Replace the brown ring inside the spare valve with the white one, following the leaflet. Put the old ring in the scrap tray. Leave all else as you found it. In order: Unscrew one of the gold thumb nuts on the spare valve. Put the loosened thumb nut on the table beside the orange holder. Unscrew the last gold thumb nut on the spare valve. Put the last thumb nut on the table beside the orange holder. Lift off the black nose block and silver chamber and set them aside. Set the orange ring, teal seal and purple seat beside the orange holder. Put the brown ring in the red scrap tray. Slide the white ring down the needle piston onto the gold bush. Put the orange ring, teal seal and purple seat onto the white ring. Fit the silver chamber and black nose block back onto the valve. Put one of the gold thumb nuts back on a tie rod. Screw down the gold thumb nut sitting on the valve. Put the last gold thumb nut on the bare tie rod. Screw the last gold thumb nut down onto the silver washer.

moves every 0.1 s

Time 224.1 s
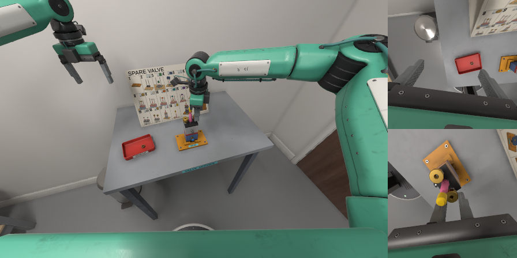C546 R501594356500600499523501597023e589526325 L401559370500600499600500502110e361520288

R500498496500556500500e496489497
R500498497500536500500e497492498
R501498498
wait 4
R502497499
hold
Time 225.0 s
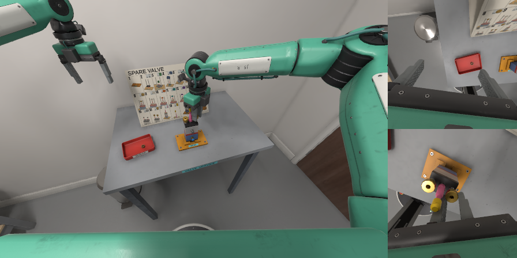C546 R501594355500600499561501579023e588522323 L401559370500600499600500502110e361520288

hold
hold
R502497499500492500510
R502497500500481500505
R502498501501464501500
R501500501501449500500
